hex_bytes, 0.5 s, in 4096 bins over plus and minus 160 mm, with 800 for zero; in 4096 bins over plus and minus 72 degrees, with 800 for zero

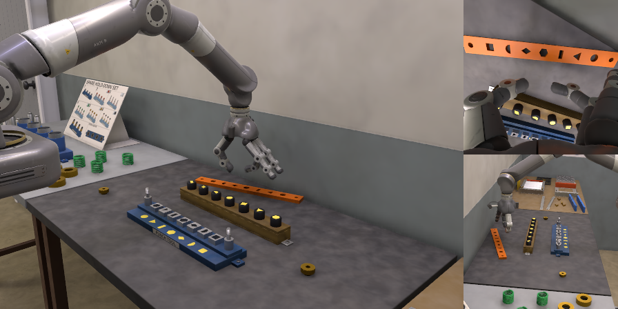R 23 446 1323, -1 100 0, 89 0 -45, 40, tips 0 -35 163, 30 123 159, 0 29 158, -30 123 158. Camera 1382, 0 29 96, 100 0 0

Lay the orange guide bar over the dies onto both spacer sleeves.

8F180D8D1803809C70AF18007EC7B080081F7DA80084881680082A7E3
